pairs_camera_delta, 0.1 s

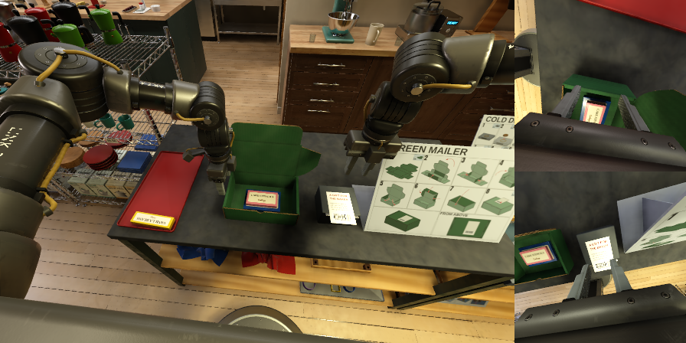R 275 -3 569, 0 64 77, 99 8 -6, 35. L -108 35 676, 0 64 77, 12 -76 64, 68. Base. Camera 654, 0 -64 -77

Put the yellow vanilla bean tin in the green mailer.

R: position x=+1 y=+0 z=-1 | L: position x=-61 y=-2 z=+0 rotation rx=-0.2 ry=-0.2 rz=+0.1 | base forward=+0 left=+0 turn_left=+0.0
